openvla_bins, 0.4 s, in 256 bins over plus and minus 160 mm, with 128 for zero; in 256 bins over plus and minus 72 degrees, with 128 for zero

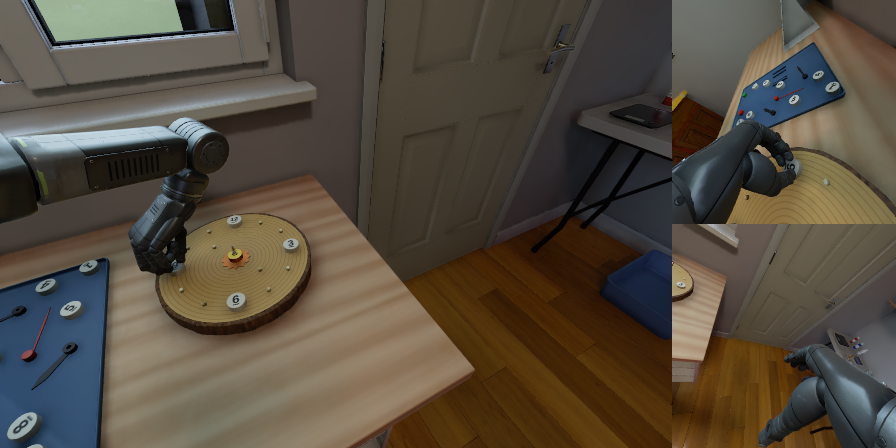R 389 12 137, 1 75 66, 5 -66 75, 96, tips 15 -12 123, 21 106 124, 4 106 125, -13 107 122, -28 104 102. L -298 67 553, 0 75 66, 70 -47 54, 9, tips 15 -33 125, 23 -58 125, 7 -58 124, -9 -40 66, -21 -39 59. Base. Head 3 29. Camera 465, -1 -76 -65

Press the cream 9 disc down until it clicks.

128 127 129 128 128 128 255 128 128 128 128 128 128 128 128 128 128 128 128 128 128 128 128 119 122 128 128 128 51 128 133 127 128 121 128 128 120 129 128 128 128 128 128 128 128 128 128 128 128
